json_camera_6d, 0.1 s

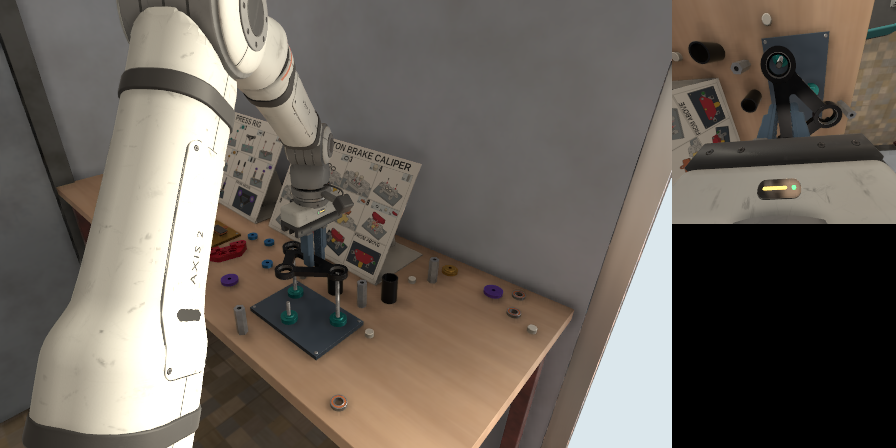R -41 64 813, 2 88 47, -70 35 -62, 18. Base. Camera 571, -1 -88 -47
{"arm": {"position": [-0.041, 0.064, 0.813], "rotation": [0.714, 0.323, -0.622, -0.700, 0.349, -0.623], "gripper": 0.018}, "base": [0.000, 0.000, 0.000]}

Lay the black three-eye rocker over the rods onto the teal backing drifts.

{"arm": {"position": [-0.041, 0.100, 0.832], "rotation": [0.713, 0.323, -0.622, -0.701, 0.348, -0.623], "gripper": 0.000}, "base": [0.000, 0.000, 0.001]}
